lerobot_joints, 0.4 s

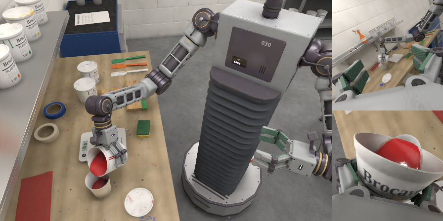R joints 36 19 -8 82 -138 94 6, 711 -266 139, 30 35 -89, 13 -94 -33, 104. L joints 8 30 10 120 -68 79 -63, 485 181 364, 16 -98 -7, -97 -14 -22, 112. Torso joints 457. Camera 976 205 933, -56 -42 -72, -59 80 0
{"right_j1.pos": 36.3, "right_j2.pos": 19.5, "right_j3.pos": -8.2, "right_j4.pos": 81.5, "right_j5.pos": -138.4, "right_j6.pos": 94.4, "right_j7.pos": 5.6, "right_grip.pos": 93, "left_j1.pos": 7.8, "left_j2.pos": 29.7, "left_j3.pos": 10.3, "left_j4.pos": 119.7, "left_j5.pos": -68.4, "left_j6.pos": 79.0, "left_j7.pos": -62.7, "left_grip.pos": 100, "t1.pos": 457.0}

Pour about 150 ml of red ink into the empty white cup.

{"right_j1.pos": 37.5, "right_j2.pos": 19.4, "right_j3.pos": -8.6, "right_j4.pos": 80.3, "right_j5.pos": -138.2, "right_j6.pos": 95.8, "right_j7.pos": 6.1, "right_grip.pos": 89, "left_j1.pos": 7.8, "left_j2.pos": 29.7, "left_j3.pos": 10.3, "left_j4.pos": 119.7, "left_j5.pos": -68.4, "left_j6.pos": 79.0, "left_j7.pos": -62.7, "left_grip.pos": 100, "t1.pos": 457.1}
